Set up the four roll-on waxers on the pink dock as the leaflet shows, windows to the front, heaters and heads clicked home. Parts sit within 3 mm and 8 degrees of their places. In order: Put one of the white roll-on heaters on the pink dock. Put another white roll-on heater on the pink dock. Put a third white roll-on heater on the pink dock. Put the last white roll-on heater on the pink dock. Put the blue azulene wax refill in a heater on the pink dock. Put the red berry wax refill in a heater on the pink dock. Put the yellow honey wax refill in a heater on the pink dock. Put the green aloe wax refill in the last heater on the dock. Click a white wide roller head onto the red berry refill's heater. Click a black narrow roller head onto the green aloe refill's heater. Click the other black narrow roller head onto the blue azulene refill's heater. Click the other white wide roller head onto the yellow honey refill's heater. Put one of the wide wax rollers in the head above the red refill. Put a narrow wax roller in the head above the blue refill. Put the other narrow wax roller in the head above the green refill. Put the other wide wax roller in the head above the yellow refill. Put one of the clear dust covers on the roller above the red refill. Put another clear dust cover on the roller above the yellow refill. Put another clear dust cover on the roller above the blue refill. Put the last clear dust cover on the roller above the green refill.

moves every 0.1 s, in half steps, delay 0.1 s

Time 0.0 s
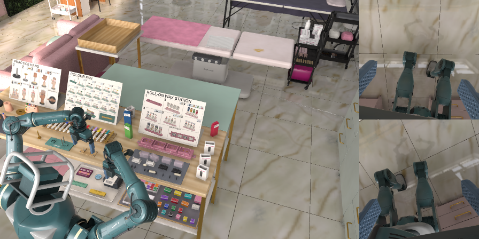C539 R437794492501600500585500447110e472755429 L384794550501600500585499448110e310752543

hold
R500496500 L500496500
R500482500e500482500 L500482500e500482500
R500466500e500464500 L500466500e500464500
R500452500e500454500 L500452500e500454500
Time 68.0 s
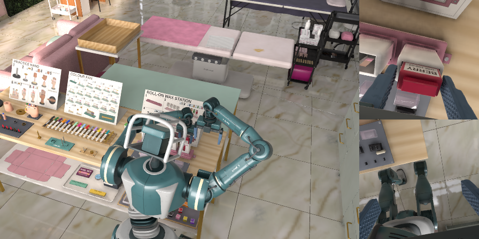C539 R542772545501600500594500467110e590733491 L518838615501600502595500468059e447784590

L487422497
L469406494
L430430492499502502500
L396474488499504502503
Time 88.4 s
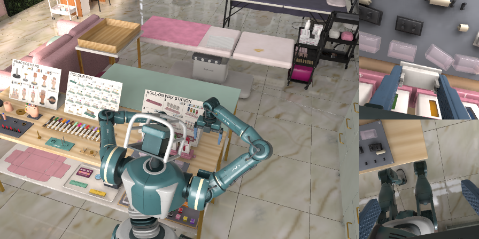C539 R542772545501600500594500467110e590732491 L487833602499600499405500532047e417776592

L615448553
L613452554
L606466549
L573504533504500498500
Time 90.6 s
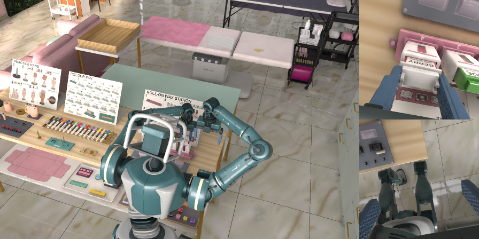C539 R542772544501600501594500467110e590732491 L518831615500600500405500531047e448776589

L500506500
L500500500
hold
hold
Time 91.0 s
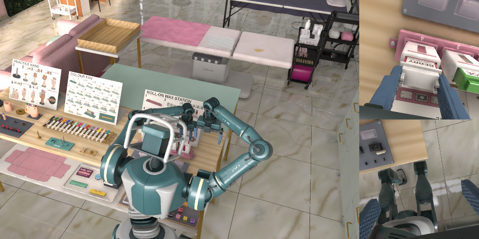C539 R542772545500600500594500467110e590733491 L518831615500600500405500532047e448776589

R521514499500516500500 L500500500500502500510
R547532501500536500500 L500496500
R576550500500556500500 L500472500500500500500
R591560499501568498500 L498450493
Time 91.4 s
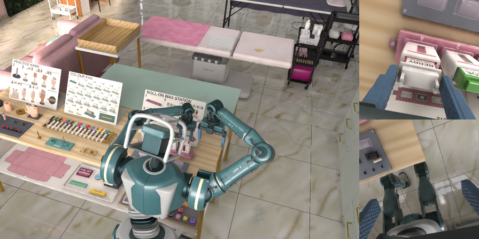C539 R551778545500600500584500446110e595737487 L518829615500600500405500532057e448775589

R600566498501574498500 L487452465500502500500
R601568499501576498500 L478478433500506500504
R601568499498578499500e542574472 L469524416500506500500
R601568499498578499500e538576474 L468562410500506500503
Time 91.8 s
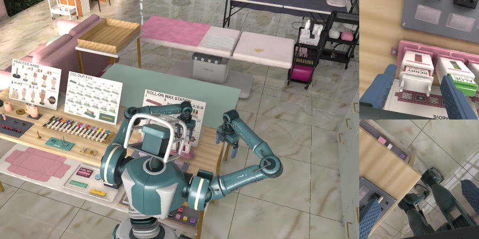C539 R572792545501600500543500410110e604751479 L514825604500600500406500535061e441772590

R603568501500576497500 L467584409499506502500
R594564499501570498500 L468588407497508500500
R567556498501550498500 L470586411498508499500
R540546500501530498500e510536490 L471584420498506499500
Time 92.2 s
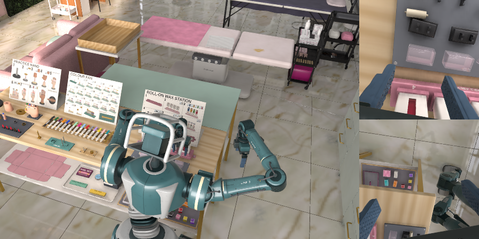C539 R591807544501600500494500400110e609763474 L507845582501600500409500540064e434779592

R517528501500514497500 L480574447
L491558476
L499532492
L498512496500502500500
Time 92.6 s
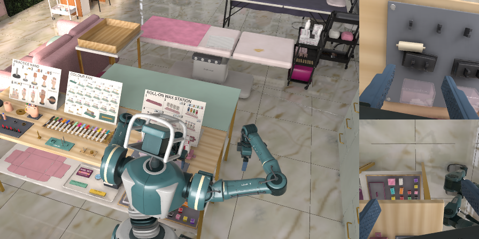C539 R592809545502600500490500401110e610766474 L505855577500600500409501541064e434785593

L500500500
hold
hold
hold
L502520501500498500500
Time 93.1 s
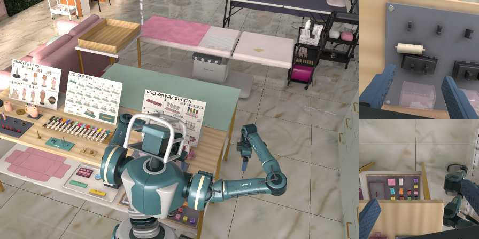C539 R592809545502600500490500400110e610765474 L505855577501600500409501542064e433785593

L502538504
L502544501
L500538500499500502475
L500522500
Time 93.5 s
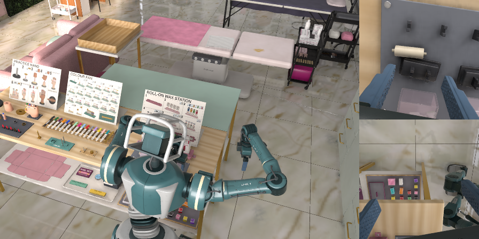C539 R592809545502600500490500400110e610765474 L506863577500600499409500541061e435790592

L500508500
hold
hold
hold
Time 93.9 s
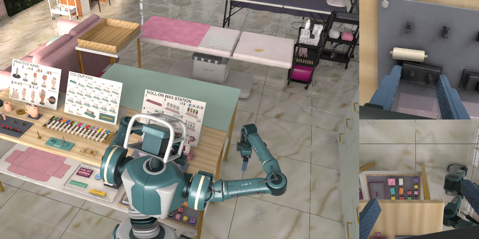C539 R592809545502600500490500400110e610765474 L506864578500600499409500541047e435790592

L500496500
L500472500
L500440503e495462504
L500406507e489444501
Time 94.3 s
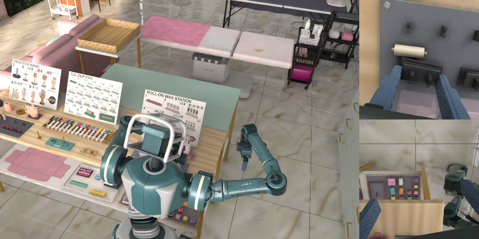C539 R592809545502600500490500400110e610765474 L506858578500600499409501541047e434787592

L499386514500498500500e486438499
L495384539
L491394564500496500500
L488412591500494500500
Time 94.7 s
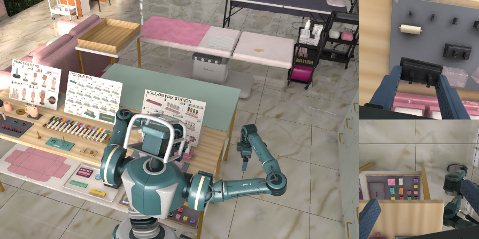C539 R592809545502600500490500400110e610766474 L504832588501600499408501539047e430775592

L486432607500494500500
L484446616500494500500
L482452619502494501500
L482472615502494501500
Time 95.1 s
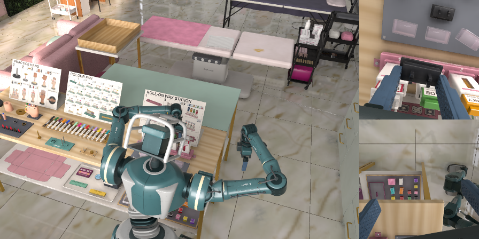C539 R592809545502600500490500400110e610766474 L500820612500600499406501535047e428771591

L487496603502494501500
L492528567
L497548528
L499538504
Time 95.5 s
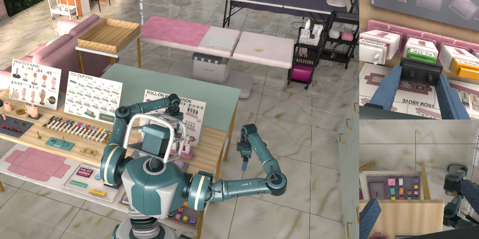C539 R592809545502600500490500400110e610766474 L498825624500600499405500533047e431774592

L500516500
hold
hold
L498504499
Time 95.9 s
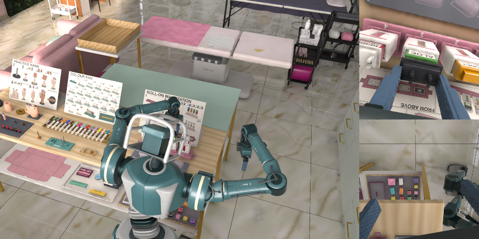C539 R592809545502600500490500400110e610766474 L498827624500600499405500533047e431775592

L498510496501498498500
L500514497
L500516500
L500518500
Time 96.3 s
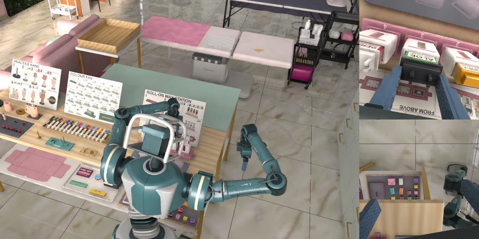C539 R592809545502600500490500400110e610766474 L498829623501600500405501532047e430776592

L500522497
L500530497
L500534500
L498530499
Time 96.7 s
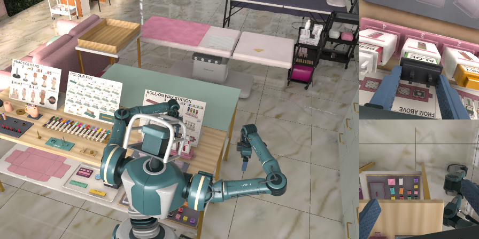C539 R592809544502600500490500400110e610766474 L498831623501600501405501532047e430777592

L500524497
L498514499
L500504497
L500502497
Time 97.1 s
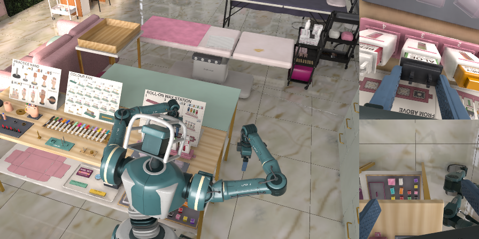C539 R592809545502600500490500400110e610766474 L498831623501600500405501532047e430777592

hold
hold
hold
L500502497499500502510
hold
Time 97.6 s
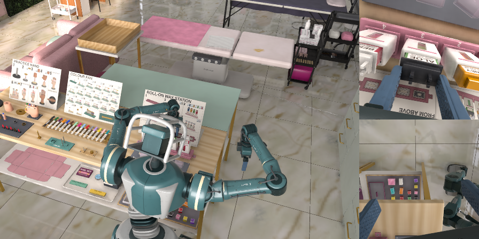C539 R592809545502600500490500400110e610766474 L498831623500600500405500532052e430777592

hold
L500500500
L500496500
L500474500
L498454493
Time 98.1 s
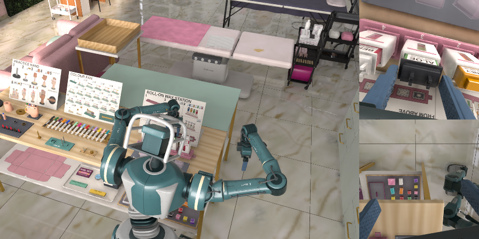C539 R592809545502600500490500400110e610766474 L498831623500600500405500532057e430776592

L488466463500500500503
L477496432500500500504
R500500500 L469536416e444506500
L467564412e447516500
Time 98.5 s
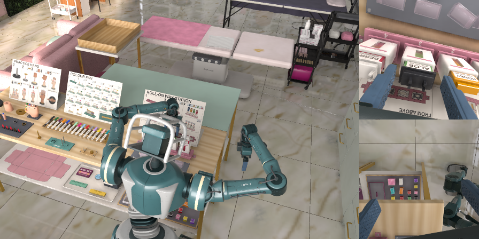C539 R592809545502600500490500400110e610766474 L494828611500600501405500532061e422774592

L468580410
L468580410498500499504
L470578411
L470574417
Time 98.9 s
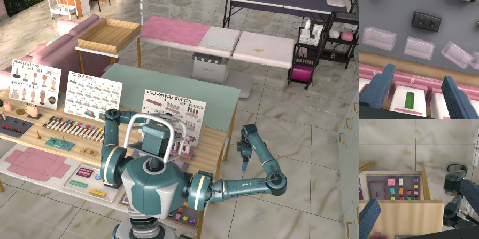C539 R592809545502600500490500400110e610765474 L488844592501600501405501532065e413780592

L478564440
L488550466
L495530486
hold
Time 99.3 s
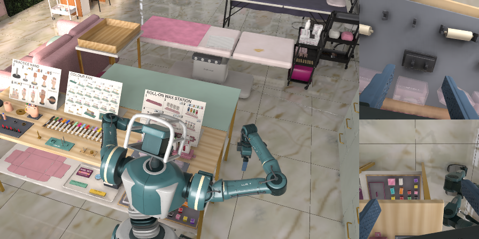C539 R592809545502600500490500400110e610765474 L485855584501600500405501532065e412785591

L500500500
hold
L502502501
L500518503
L501536506499500502500
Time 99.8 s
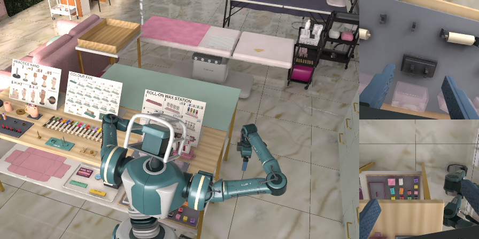C539 R592809545502600500490500400110e610765474 L485856584501600500405501532065e412786591

L500542503
L502536501498500499474
L500522500
hold
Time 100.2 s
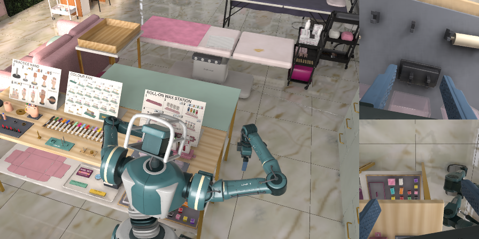C539 R592809545502600500490500400110e610765474 L485864584501600499405501531047e413790591

hold
hold
hold
L500496500
L500470500e502474501
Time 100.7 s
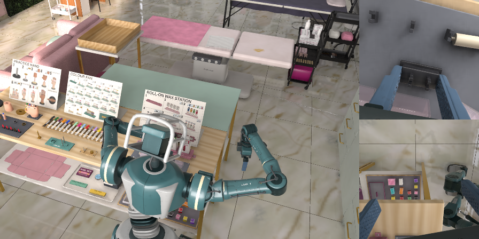C539 R592809545502600500490500400110e610765474 L485863584501600499405501531047e412790591

L499438504e494462501
L490408520e481452495
L478394541
L464402570
